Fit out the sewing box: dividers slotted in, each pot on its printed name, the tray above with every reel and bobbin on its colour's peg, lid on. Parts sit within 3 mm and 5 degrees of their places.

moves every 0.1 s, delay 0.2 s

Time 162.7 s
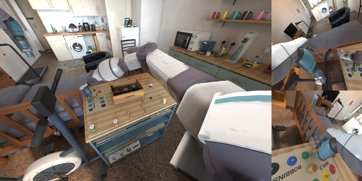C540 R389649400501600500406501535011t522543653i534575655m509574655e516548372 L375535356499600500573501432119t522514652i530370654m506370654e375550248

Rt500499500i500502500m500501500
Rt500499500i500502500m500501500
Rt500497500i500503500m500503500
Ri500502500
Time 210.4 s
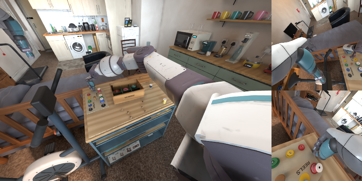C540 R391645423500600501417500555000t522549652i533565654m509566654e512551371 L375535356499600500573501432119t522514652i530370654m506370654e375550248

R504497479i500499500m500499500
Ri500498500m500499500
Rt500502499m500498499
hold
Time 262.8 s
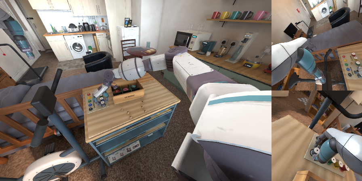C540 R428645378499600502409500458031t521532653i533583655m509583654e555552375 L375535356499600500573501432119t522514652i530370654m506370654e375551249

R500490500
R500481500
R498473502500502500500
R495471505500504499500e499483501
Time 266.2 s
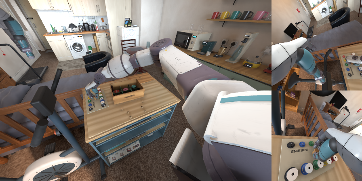C540 R405644395500600500402500518015t521540653i534575655m509576655e534543375 L375534356499600500573501432119t522514652i530370654m506370654e375551249

Rt502520493i498491496m499491495
Rt503528490i498487495m499488494
R500498500e498495500
R500491500
R499480500i497487495m499488495
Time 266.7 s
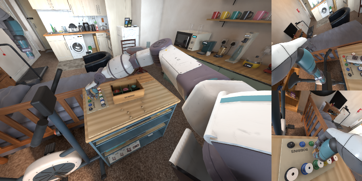C540 R405644395500600500402500518011t521543652i534574654m509574654e534543375 L375534356499600500573501432119t522514652i530370654m506370654e375551249

R500464500
R501452500e509479500
R502446501e510475499
R504450501500499499500e510480499
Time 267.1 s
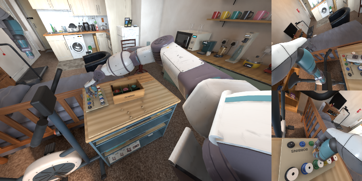C540 R405636395500600500402500518010t522543653i533574654m509573654e536539375 L375534356499600500573501432119t522514652i530370654m506370654e375550248

R509461504500496499500e515488499
R515476506500491499500e517498500
R516485509500487500500
R518493509500484500500
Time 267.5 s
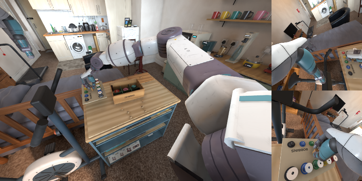C540 R408616396501600500401501515010t522543653i533574654m509573654e541531375 L375534356499600500573501432119t522514652i530370654m506370654e375551249

R520496510499482500500
R522498510499482500500
R523500510500482500500
R524500511500482500500e508510500
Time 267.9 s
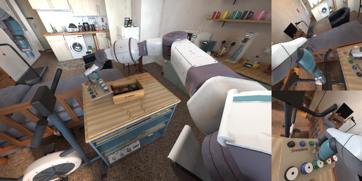C540 R415612399501600500400501493010t522543653i533574654m509573654e548535375 L375534356499600500573501432119t522514652i530370654m506370654e375550249

R524500511499482500500e505509500
R524500511499482499500e502508500
R524501511500482499500e501507500
R523500511500482499500e498504500
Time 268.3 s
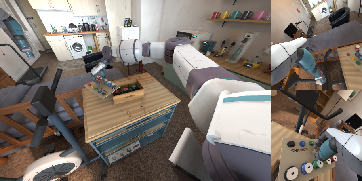C540 R425612404499600500406500467010t522543653i533574654m509573654e552541375 L375534356499600500573501432119t522514652i530370654m506370654e375550249

R524501511500482499500
R524501511500482499500t502525490m500489495
R524501511500483499500
R524501511500483499500
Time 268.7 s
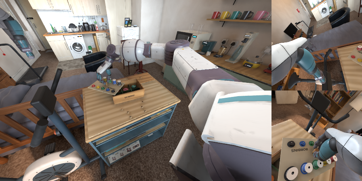C540 R435612408500600500418500442010t522543653i533574654m509573654e552543375 L375534356499600500573501432119t522514652i530370654m506370654e375550249

R524501511500482499500
R524501511500482499500e491500501
R523500510500482498500e490498500
R523500510500482498500e488499501
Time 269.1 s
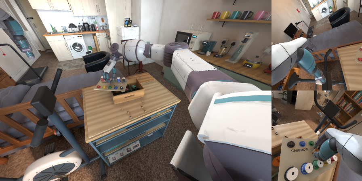C540 R446613413499600500436500423010t522543652i533574654m509573654e551546375 L375534356499600500573501432119t522514652i530370654m506370654e375551249

R523500511500482499500e490500500
R524502510500483499500e491499501
R518500508500487499500e492499501
R511500505501491498500
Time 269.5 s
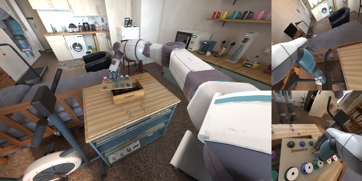C540 R456613418499600499459499409010t522543652i533574654m509573654e548546375 L375534356499600500573501432119t522514652i530370654m506370654e375551249

R506500503501495498500
R503500501
R501500500500499499500
R500499500
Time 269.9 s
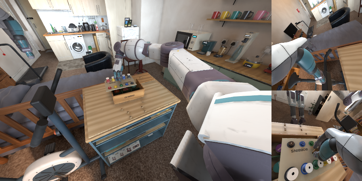C540 R462613420500600500472500404010t522543652i533574654m509574654e546545375 L375534356499600500573501432119t522514652i530370654m506370654e375550249

hold
hold
hold
R506499498501500501500
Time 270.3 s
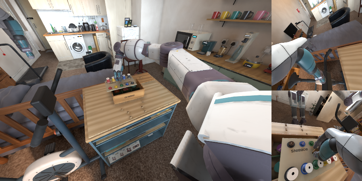C540 R462613420501600499473500404010t522543652i533574654m509573654e546546375 L375534356499600500573501432119t522514652i530370654m506370654e375550249

R512500495502500502500
R520501492503500504500
R525501490503500505500
R525501490502500505500
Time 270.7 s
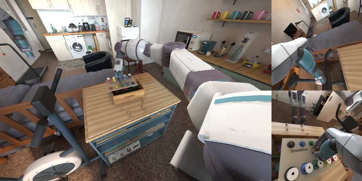C540 R464614420500600501473501404010t522543652i533574654m509573654e550545375 L375535356499600500573501432119t522514652i530370654m506370654e376550249

R521501491502500504500e533498495
R513503494e519498497
R506505498t501524491m499489495e508500498
R502506500
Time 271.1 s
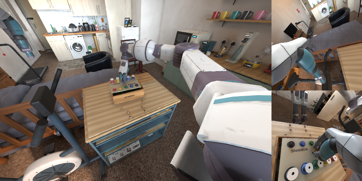C540 R474615416494600505473503404010t522543652i533574654m509573654e566546373 L375534356499600500573501432119t522514652i530370654m506370654e375550249

R501506500
R501505499
R501504499500500501500
R502502498
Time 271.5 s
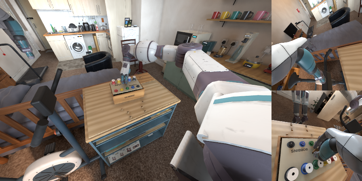C540 R476617415493600505473503404010t521543652i533574654m509573654e569546373 L375535356499600500573501432119t522514652i530370654m506370654e375551249

R504501498
R504500498
R504501498
R502503499500500499500
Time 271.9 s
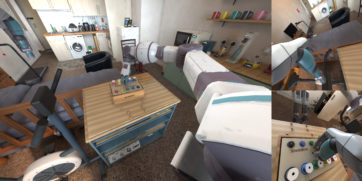C540 R476619415492600505473503404010t521543652i533574654m509574654e570547373 L375534356499600500573501432119t522514652i530370654m506370654e375551249

R500505500
R499506501499500498500
R498506501498500498500
R497504501498499497500
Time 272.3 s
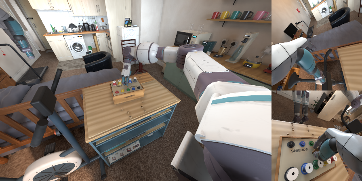C540 R477621414493600505473503404010t521543652i533574654m509573654e570548373 L375534356499600500573501432119t522514652i530370654m506370654e375551249

R497503502499500497500
R498500501499500498500
hold
hold
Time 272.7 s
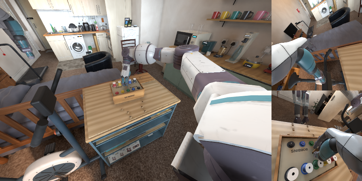C540 R476623415497600502473502404010t521543652i533574654m509574654e566549373 L375535356499600500573501432119t522514652i530370654m506370654e375551249

hold
hold
R500503500
R500507499501501499500
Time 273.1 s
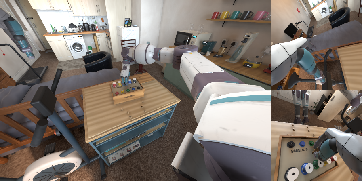C540 R476623415498600502474501404010t521543652i533574654m509573654e565549374 L375534356499600500573501432119t522514652i530370654m506370654e375551249

R500511499
R500513500e497502501
R500514500e498502500
R500513500e497503501
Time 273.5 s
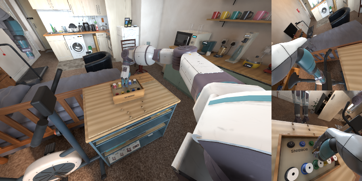C540 R476627415499600503473502404010t521543652i533574654m509574654e565550374 L375535356499600500573501432119t522514652i530370654m506370654e375551249

R500509500
R500506499
R500502500
hold
